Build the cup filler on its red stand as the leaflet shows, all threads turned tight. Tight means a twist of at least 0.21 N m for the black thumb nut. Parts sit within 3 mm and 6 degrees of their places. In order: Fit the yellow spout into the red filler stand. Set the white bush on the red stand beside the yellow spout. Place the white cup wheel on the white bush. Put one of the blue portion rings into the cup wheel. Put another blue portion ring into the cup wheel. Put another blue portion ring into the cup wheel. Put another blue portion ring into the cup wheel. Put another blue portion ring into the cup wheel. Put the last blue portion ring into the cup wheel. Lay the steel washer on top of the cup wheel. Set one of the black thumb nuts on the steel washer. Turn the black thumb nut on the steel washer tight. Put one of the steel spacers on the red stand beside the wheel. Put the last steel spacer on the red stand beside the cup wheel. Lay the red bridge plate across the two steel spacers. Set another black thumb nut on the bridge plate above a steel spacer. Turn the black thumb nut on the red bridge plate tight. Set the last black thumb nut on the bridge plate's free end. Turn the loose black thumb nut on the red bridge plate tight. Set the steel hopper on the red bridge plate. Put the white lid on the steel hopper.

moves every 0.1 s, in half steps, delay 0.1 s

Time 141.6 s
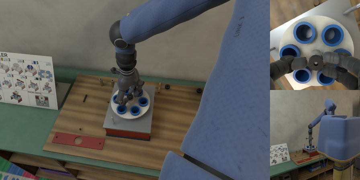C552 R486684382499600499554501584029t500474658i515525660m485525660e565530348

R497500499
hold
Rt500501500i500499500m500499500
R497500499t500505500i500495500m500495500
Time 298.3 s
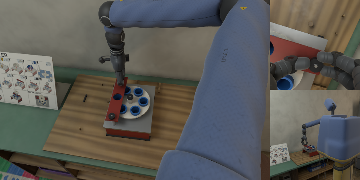C552 R475685412499600500493500600015t500480658i515512658m485521659e564566358

hold
Rt500508496i500499499m500491497
R504498501t500499500i500500499m500499500
R504496501t500498500i500502500m500501500
R504494501t500497499i500503499m500502499
R504484499500502500500t500497499i500505499m500503499e497478499
R504474499t500495500i500512500m500506500e495458497
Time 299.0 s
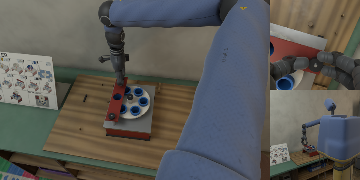C552 R475684412499600500494500600020t500477659i515514659m485524660e564566358

R502464499499500498500t500496500i500513500e492448496
R499466498501500497500m500501500e491464499
R497478497t500499500i500504501m500498501e496480499
Ri500500501
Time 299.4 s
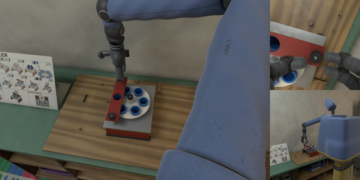C552 R476678412500600501494499600032t500473658i515526659m485528660e563557357

hold
hold
R515500495t500496500i500504500m500504500
R536502488500498500500t500490503i500512506m500513506
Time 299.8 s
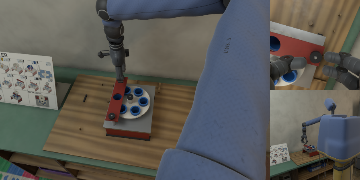C552 R476677412500600501494499600031t500472658i515526660m485526660e563556357

R558506483t500486512i500516516m500516516
R573508480t500477517i500524516m500524516e560498465
R589510477500498500500t500471514i500526511m500526511e568498459
R599508474t500469507i500527504m500527504e575502452
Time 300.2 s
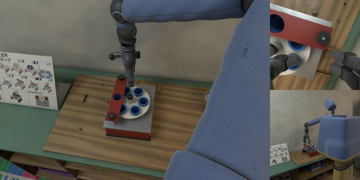C552 R488678409500600501494499600064t500457669i515544674m485544674e573556352

R603510475t500473502i500522501m500522501e577506447
R603512475i500518500m500518500e576506443
R601510475500498500500e572508443
R601508473e567506442
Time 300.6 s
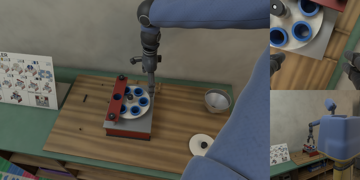C552 R513681404500600501492499600131t500421677i515575678m485575679e590557340

R604510472499498498500t500498500e563506441
R603512475t500499500e560508440
R603510475e561512436
R603510475500498500500e557508435
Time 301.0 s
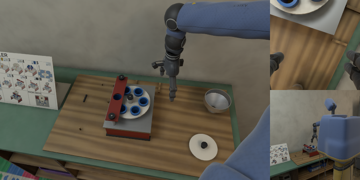C552 R537683398500600501491499600136t500420677i515578678m485578679e605558326

R603510475e551508437
R603510475499498498500e547510438
R601510475e543510439
R601510475e543514438
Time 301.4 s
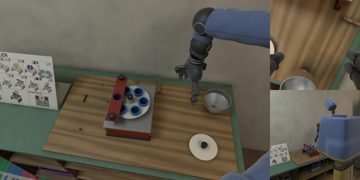C552 R560685393500600500489500599136t500420677i515578678m485578679e617560312

R601510475e539512439
R599512474499498498500e534510443
R589508477e529510448
R578506481e524510456
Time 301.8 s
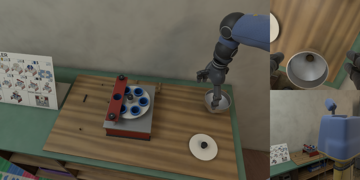C552 R582687388500600500488500599136t500420677i515578678m485578679e626562298

R558504485e517504467
R539504489502498499500
R518500496
R503500497499500498500
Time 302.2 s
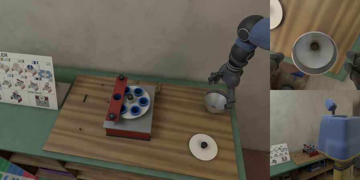C552 R594688385500600501488499599136t500420677i515578678m485578679e630564290

R497500499
hold
R497502497
R497514497
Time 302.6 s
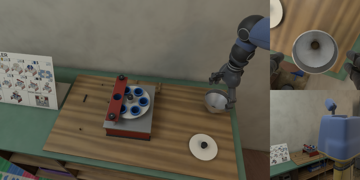C552 R595688385501600500488500599136t500420677i515578678m485578679e630564290

R497528499
R497538499
R497538499
R497532497
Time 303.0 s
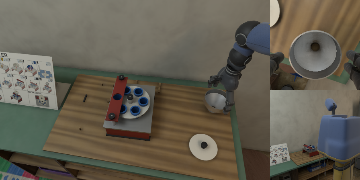C552 R595695385501600500488500599136t500420677i515578678m485578679e629566292

R497522497
hold
R499502498
hold
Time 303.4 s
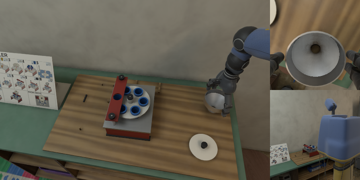C552 R594699385501600500488500599136t500420677i515578678m485578679e629568293

hold
R497500499t500505500i500496500m500497500
Rt500512500i500489500m500489500
Rt500507500i500499500m500499500
Rt500504501i500497501m500498501
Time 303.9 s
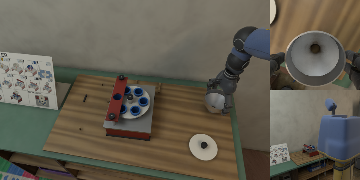C552 R595699385501600500488500599122t500427677i515572678m485572679e629568293

Rt500511501i500492501m500493501
Rt500520502i500483502m500483502
Rt500521501i500484501m500483501
Rt500521500i500483501m500483501
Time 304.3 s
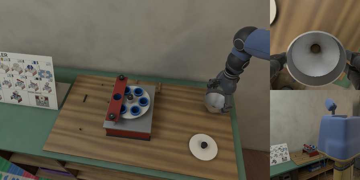C552 R595699385501600500488500599115t500431678i515569679m485569679e629568293

Rt500521500i500483501
Rt500522500i500483501
hold
R497496499
R497490499
R497484499
R497480499e503490495
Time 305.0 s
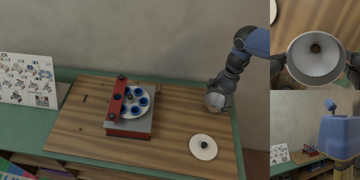C552 R595698385501600500488500599114t500432678i515569679m485569679e629568293

R497478499e499488498
R495474497e501488496
R485466499500498500500e501488496
R472456497500496500500t500520500i500484501m500485501
